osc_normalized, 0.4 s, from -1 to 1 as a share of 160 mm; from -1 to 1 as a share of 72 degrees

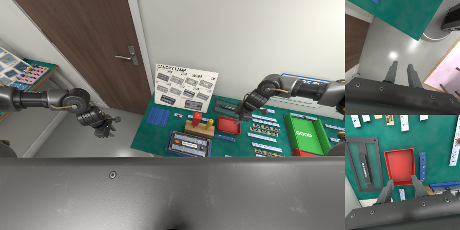R 443 -402 133, 0 0 -100, -99 13 0, 48. L 352 349 141, 0 0 -100, -100 -1 0, 27. Base. Camera 116 0 782, 48 0 -88, 0 -100 0

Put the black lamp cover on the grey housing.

[0.445, -0.259, -0.043, 0.001, 0.002, -0.091, 0.12, 0.000, 0.000, 0.000, 0.000, 0.000, 0.000, 0.51, 0.000, 0.000, 0.000]
